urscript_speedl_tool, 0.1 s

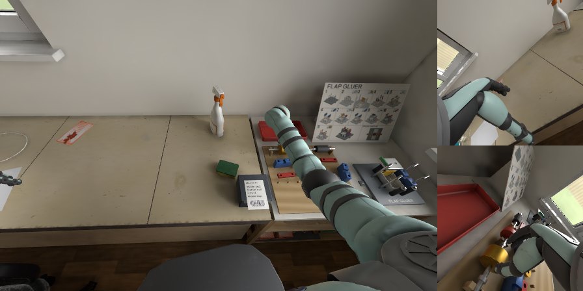R 328 588 493, 0 100 0, 100 0 4, 44, tips 13 11 105, 17 67 105, 3 68 105. L -447 353 122, 0 100 0, 21 -1 -98, 81, tips 13 10 103, 18 -89 104, 3 -90 105. Base. Head -12 45. Camera 1383, 2 78 63, 100 -2 0

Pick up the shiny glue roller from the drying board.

speedl(in_tool([0.000, 0.000, 0.000, 0.00, 0.00, 0.00]), a=5) # right
rq_move(116) # right
set_thumb([0.000, 0.000, 0.000]) # right
set_index([0.000, 0.000, 0.000]) # right
set_middle([0.000, 0.000, 0.000]) # right
speedl(in_tool([0.000, 0.000, 0.000, 0.00, 0.00, 0.00]), a=5) # left
rq_move(0) # left
set_thumb([0.000, 0.000, 0.000]) # left
set_index([0.000, 0.000, 0.000]) # left
set_middle([0.000, 0.000, 0.000]) # left
set_base([0.000, 0.000, 0.00])
set_head([0.00, 0.00])
